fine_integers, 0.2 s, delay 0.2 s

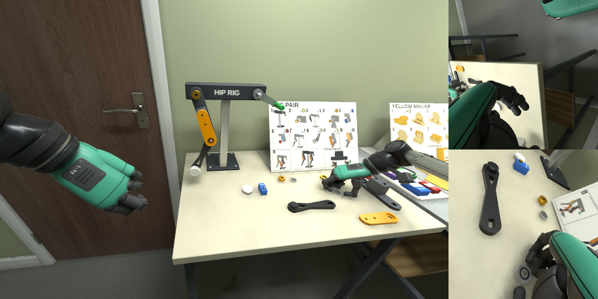R 584 -510 -5, 2 -1 -100, 53 85 0, 21, tips 16 21 106, 17 72 107, 6 43 74, -10 40 66, -22 39 60. L 493 142 162, 71 -1 -70, 47 75 47, 52, tips 15 -13 125, 24 -80 126, 6 -81 125, -10 -40 66, -21 -39 59. Base. Camera 211 -15 408, 86 -16 -48, -16 -99 4
58389,-51021,-468,8648,30029,-46,2148,1643,2141,10622,1669,7227,10677,607,4350,7422,-975,4010,6603,-2161,3899,5990,49350,14230,16153,8458,22193,3449,5245,1462,-1299,12467,2402,-8037,12568,635,-8050,12511,-980,-4043,6554,-2148,-3944,5920,0,0,0

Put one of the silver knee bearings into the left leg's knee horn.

58262,-51021,-337,8631,30059,-98,2206,1642,2169,10639,1615,7293,10753,606,4369,7444,-975,4011,6629,-2142,3900,6003,49356,14208,16139,8460,22194,3451,5246,1454,-1307,12467,2396,-8085,12564,635,-8054,12507,-985,-4041,6564,-2124,-3941,5895,16,1,0
